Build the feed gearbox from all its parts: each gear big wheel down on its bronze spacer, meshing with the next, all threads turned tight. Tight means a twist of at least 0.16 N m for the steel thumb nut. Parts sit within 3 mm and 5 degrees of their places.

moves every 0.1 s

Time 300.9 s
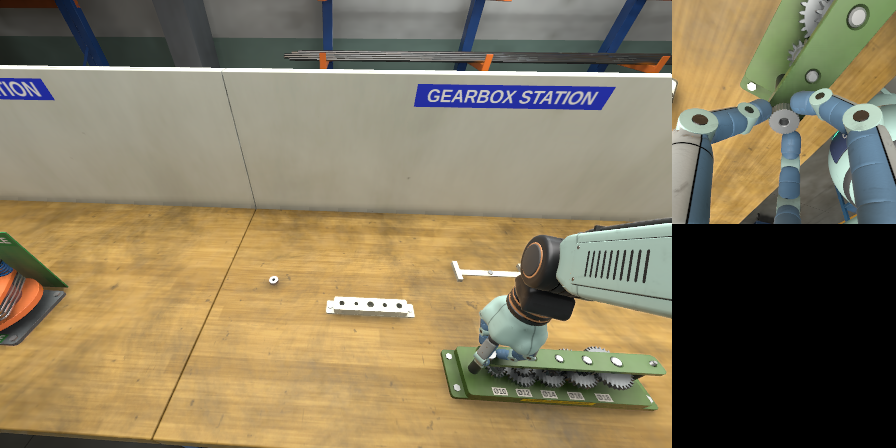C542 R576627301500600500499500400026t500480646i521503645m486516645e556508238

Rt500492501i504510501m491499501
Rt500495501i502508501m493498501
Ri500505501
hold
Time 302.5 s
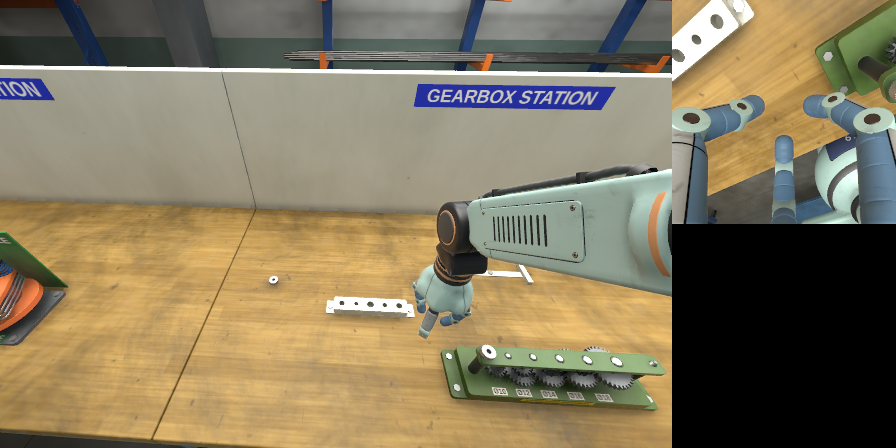C542 R548622316501600499544499410038t500473647i523513647m477513646e555509244

R462509520501482501500
R462509520501482501500
R463508520500482501500
R462508520500482501500
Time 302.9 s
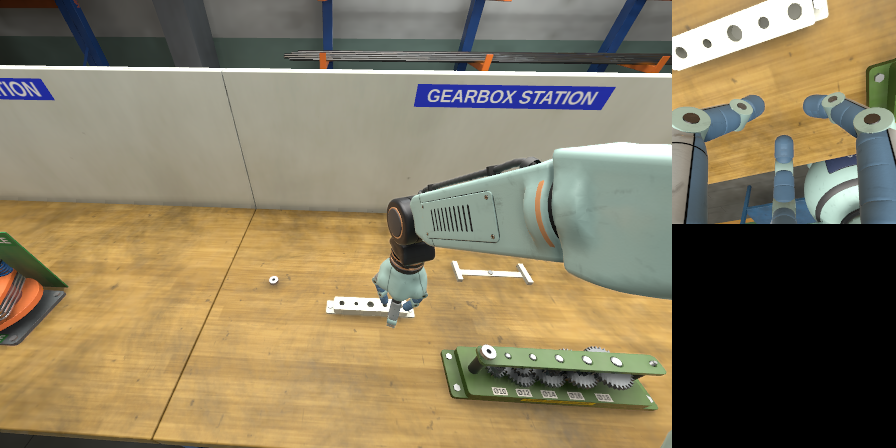C542 R531626324500600499567499426038t500473647i523513647m477513646e551512255

R461509520500482501500
R463509519501482500500
R463509519501482500500
R462508519500482501500
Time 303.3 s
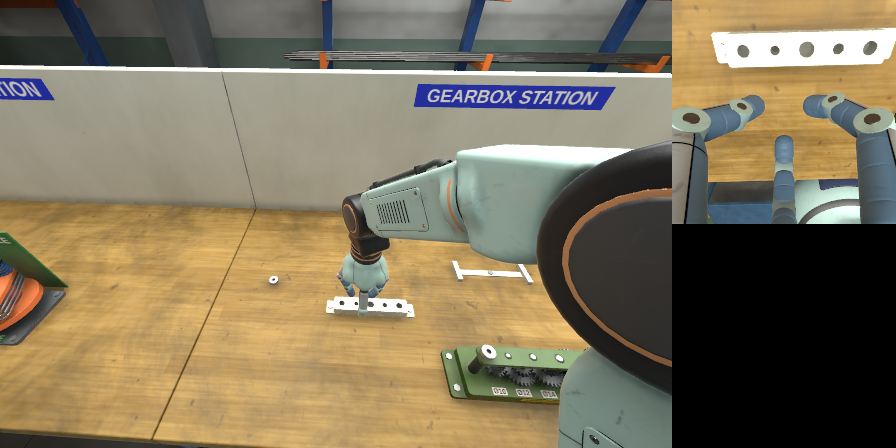C542 R515629333501600500585499447038t500473647i523513647m477513646e544518265

R462508520500482501500
R462509520500482501500
R462509520500482501500
R462509520501482501500
